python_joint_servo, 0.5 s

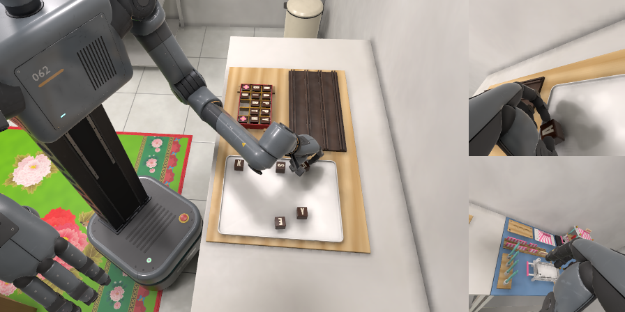R joints 28 76 17 119 -102 102 -148, 461 -258 456, 1 -1 -100, 100 0 1, 96, tips 17 -13 122, 29 106 123, 6 107 125, -18 107 121. L joints 14 11 -15 86 -24 -94 84, 576 317 34, 0 1 -100, -36 -93 0, 12, tips 17 -26 108, 25 -64 109, 6 -44 75, -13 -40 66. Torso joints 712. Camera 731 -229 890, -34 44 -83, 82 57 -3
right.servo_j([0.483, 1.335, 0.299, 2.075, -1.778, 1.784, -2.589])
right.gripper.move(0.096)
right.move_thumb(0.017, -0.013, 0.122)
right.move_index(0.029, 0.106, 0.123)
right.move_middle(0.006, 0.107, 0.125)
right.move_ring(-0.018, 0.107, 0.121)
left.servo_j([0.252, 0.190, -0.269, 1.501, -0.416, -1.635, 1.468])
left.gripper.move(0.012)
left.move_thumb(0.017, -0.026, 0.108)
left.move_index(0.025, -0.064, 0.109)
left.move_middle(0.006, -0.044, 0.075)
left.move_ring(-0.013, -0.040, 0.066)
torso.move(0.712)

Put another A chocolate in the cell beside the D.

right.servo_j([0.477, 1.333, 0.305, 2.075, -1.779, 1.785, -2.589])
left.servo_j([0.257, 0.189, -0.266, 1.511, -0.415, -1.646, 1.460])
left.gripper.move(0.000)
left.move_thumb(0.018, -0.029, 0.107)
left.move_index(0.025, -0.059, 0.108)
left.move_middle(0.006, -0.044, 0.072)
left.move_ring(-0.013, -0.040, 0.063)
